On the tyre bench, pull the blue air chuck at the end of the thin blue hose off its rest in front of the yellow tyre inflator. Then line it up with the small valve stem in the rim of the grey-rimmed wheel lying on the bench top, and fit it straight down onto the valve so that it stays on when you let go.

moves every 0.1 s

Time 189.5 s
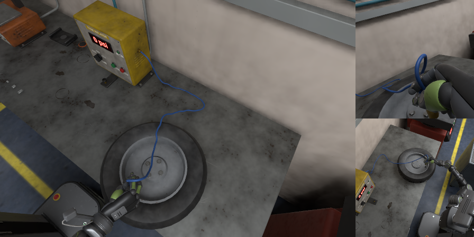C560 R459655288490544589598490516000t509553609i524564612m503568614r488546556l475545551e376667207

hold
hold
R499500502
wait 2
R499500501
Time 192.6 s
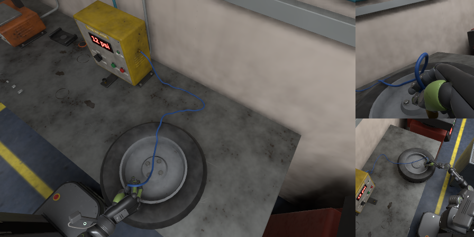C560 R459665287490545589598489516000t510553609i525564612m503568614r488546556l475545551e372667205

R500497501
hold
hold
Rt512528481i499495499m503480491r500501500l500501500
Rt507506496i500505501m503492497r500500503l500500502
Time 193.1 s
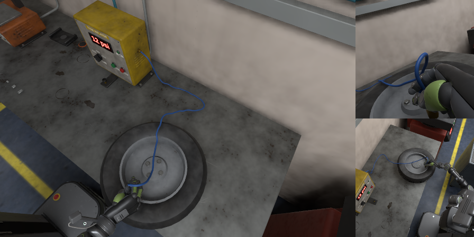C560 R459665287490544589598490516000t510553609i524564612m504568614r488546556l475545551e372667205

Rt504478503i501516501m502510500r500502504l500499503
Rt502468504i501519501m500517501r500499506l500499506
Rt501459503i501518500m501520501
Rt503474502i501508500m501512501r500499504l500500504
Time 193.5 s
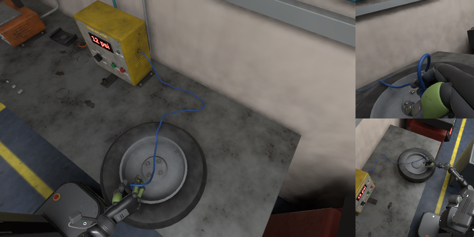C560 R459665287490544589598490516030t514533613i525580614m506578614r488547561l475544555e372666205

Rt503488500i500502500m500504500
Rt502498500
hold
Rm500499500
R501499498
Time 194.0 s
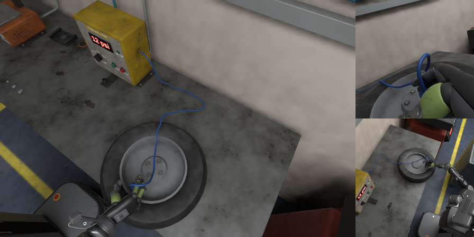C560 R459665287490544589598490516053t516515613i526585613m507585614r488546564l474544558e372666205

R503499491
R504499483
R503499477
R499497473
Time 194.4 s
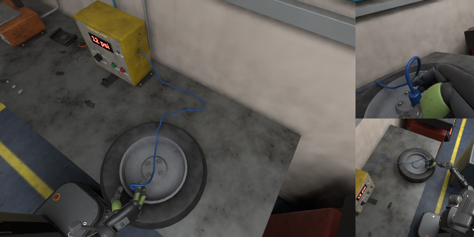C560 R460665280490544589598491516053t516515613i526585613m507585615r488546564l474544558e371667205

R492495471e486508499
R486492470
R484487472
R487483476e486489491
